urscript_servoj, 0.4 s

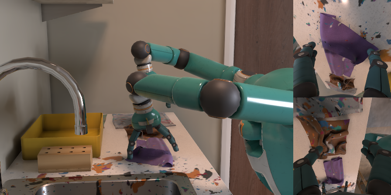R joints 121 76 -74 99 117 -107 -126, 457 -242 106, -22 0 -98, -98 0 22, 99, tips 0 -59 145, 12 58 147, -12 57 146. L joints 119 54 -80 89 -62 85 59, 500 60 31, -20 -20 -96, 98 -5 -20, 126, tips 0 75 145, 12 -74 147, -12 -74 147. Torso joints 393. Base. Camera 637 1159 412, -11 -98 -18, -99 11 -1
servoj([2.1087, 1.3289, -1.2886, 1.7251, 2.0505, -1.8628, -2.2074]) # right
rq_move(54) # right
set_thumb([0.000, -0.059, 0.145]) # right
set_index([0.012, 0.058, 0.147]) # right
set_middle([-0.012, 0.057, 0.146]) # right
servoj([2.0855, 0.9371, -1.3960, 1.5467, -1.0897, 1.4845, 1.0244]) # left
rq_move(0) # left
set_thumb([0.000, 0.075, 0.145]) # left
set_index([0.012, -0.074, 0.147]) # left
set_middle([-0.012, -0.074, 0.147]) # left
set_torso([0.393])
set_base([0.000, 0.000, 0.0000])

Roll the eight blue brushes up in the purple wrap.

servoj([2.1088, 1.3278, -1.2888, 1.7237, 2.0502, -1.8631, -2.2075]) # right
set_middle([-0.012, 0.058, 0.146]) # right
servoj([2.0770, 0.9455, -1.3971, 1.5482, -1.0934, 1.4829, 1.0146]) # left
rq_move(1) # left
set_thumb([0.000, 0.075, 0.146]) # left
